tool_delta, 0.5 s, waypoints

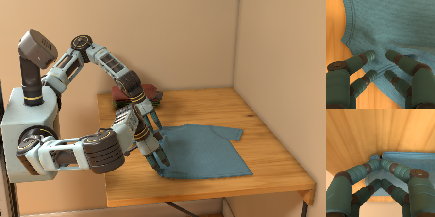R 5 798 1369, 49 87 8, -17 0 99, 0, tips 18 -7 129, 19 7 129, -19 6 129, -19 -5 129. L -25 793 1665, 44 89 7, 17 0 -99, 14, tips 19 15 131, 19 -15 131, -19 -13 131, -19 14 131. Base. Camera 835, 0 39 92, 100 -1 0

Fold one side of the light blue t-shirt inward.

R506503503500500501501t500511495i500483491m500483490r500517490 L494490520500500500498t500500500i500501500m500501499r500499500 B500500500
